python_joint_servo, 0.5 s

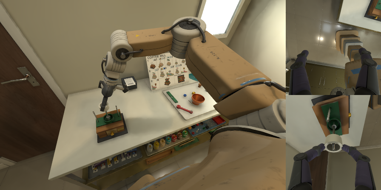R joints 110 21 -107 88 -56 14 13, 489 -95 213, 20 35 -91, -86 51 0, 41, tips 0 -29 146, 0 29 146. L joints 170 22 -143 100 -76 65 -129, 318 299 437, 0 0 -100, 0 -100 0, 126, tips 0 75 146, 0 -74 147. Torso joints 516. Base. Head -36 42. Camera 89 -49 592, 60 -44 -67, -58 -81 0
right.servo_j([1.917, 0.369, -1.865, 1.536, -0.978, 0.239, 0.233])
right.gripper.move(0.041)
right.move_thumb(0.000, -0.029, 0.146)
right.move_index(0.000, 0.029, 0.146)
left.servo_j([2.968, 0.376, -2.500, 1.748, -1.330, 1.142, -2.258])
left.gripper.move(0.126)
left.move_thumb(0.000, 0.075, 0.146)
left.move_index(0.000, -0.074, 0.147)
torso.move(0.516)
base.move(0.000, 0.000, 0.000)
head.move(-0.623, 0.729)

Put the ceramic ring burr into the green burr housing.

right.servo_j([1.780, 0.365, -1.903, 1.521, -0.894, 0.130, 0.185])
right.gripper.move(0.026)
right.move_thumb(0.000, -0.006, 0.139)
right.move_index(0.000, -0.003, 0.135)
